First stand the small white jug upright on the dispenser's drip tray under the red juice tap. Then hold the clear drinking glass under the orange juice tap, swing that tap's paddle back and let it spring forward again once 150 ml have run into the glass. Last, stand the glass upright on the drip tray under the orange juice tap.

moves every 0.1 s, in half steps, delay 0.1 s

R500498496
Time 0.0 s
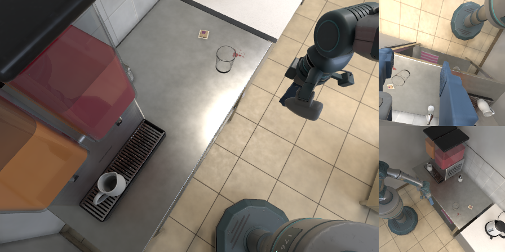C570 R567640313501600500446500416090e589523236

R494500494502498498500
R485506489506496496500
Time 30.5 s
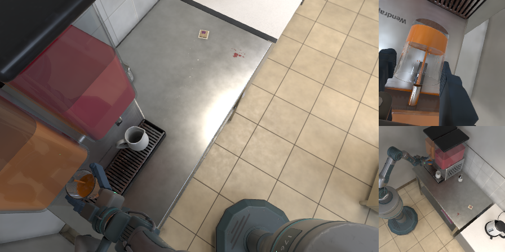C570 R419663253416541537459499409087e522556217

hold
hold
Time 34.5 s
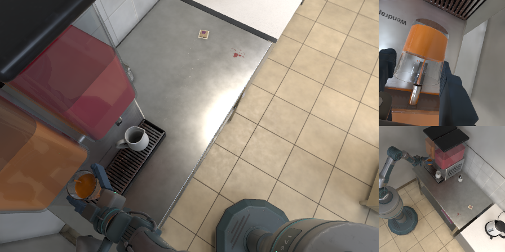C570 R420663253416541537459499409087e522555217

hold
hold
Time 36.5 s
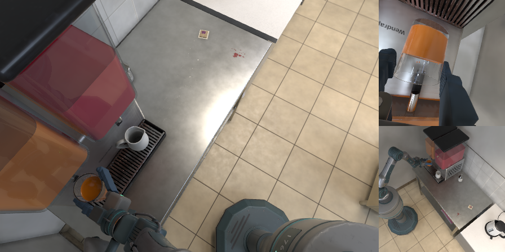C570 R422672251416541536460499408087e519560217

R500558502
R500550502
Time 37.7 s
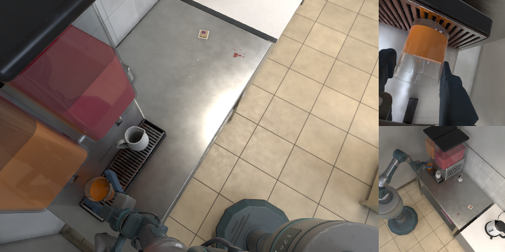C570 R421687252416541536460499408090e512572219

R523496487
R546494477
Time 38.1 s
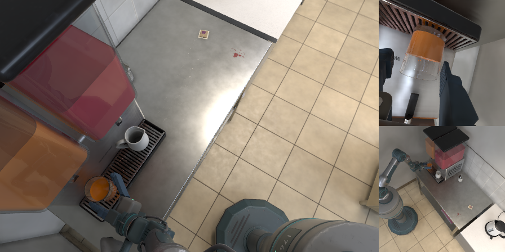C570 R429686247416541536460499408090e513568217

R586468463
R574466471
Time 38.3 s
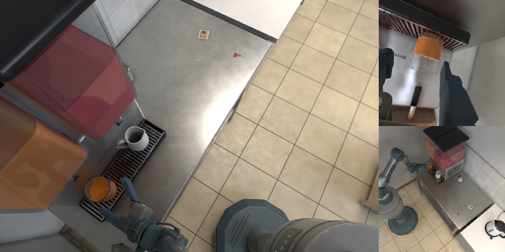C570 R436684244416541536460499408090e514566216

R555472479
R531484490
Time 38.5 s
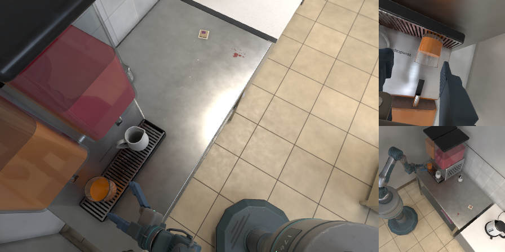C570 R443680241416541536460499408090e517561214

R512492497
hold
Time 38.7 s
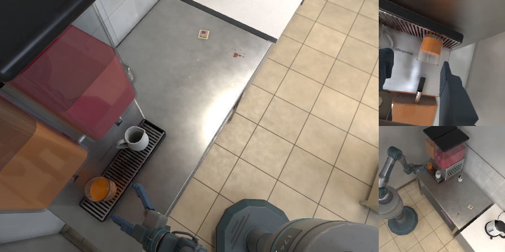C570 R446679240416541536460499408090e518559213

hold
R504496500
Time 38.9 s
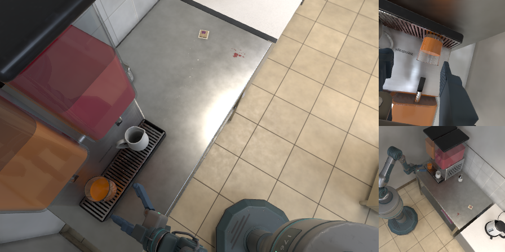C570 R446679240416541536460499408090e518559213

hold
hold
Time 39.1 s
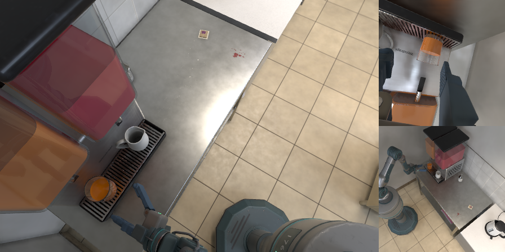C570 R446679240416541536460499408090e518559213

hold
hold
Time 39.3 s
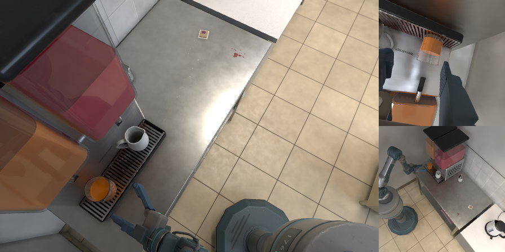C570 R446679240416541536460499408090e518559213

hold
hold
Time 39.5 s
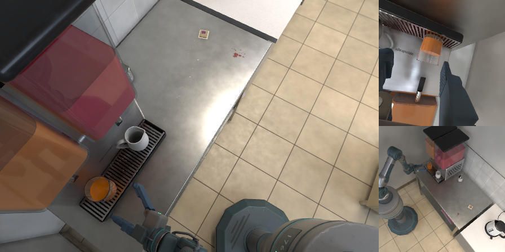C570 R446679240416541536460499408090e518559213

hold
hold
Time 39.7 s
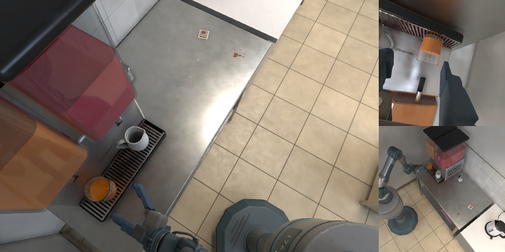C570 R446679240416541536460499408090e518559213

hold
hold
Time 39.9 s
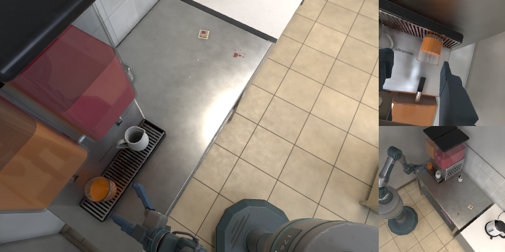C570 R446679240416541536460499408090e518559213

hold
hold
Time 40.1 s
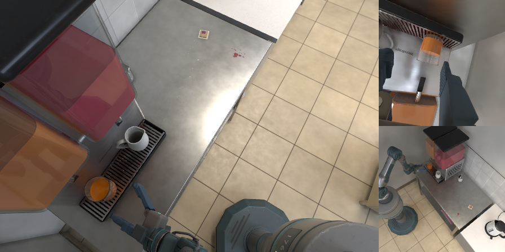C570 R446679240416541536460499408090e518559213

done
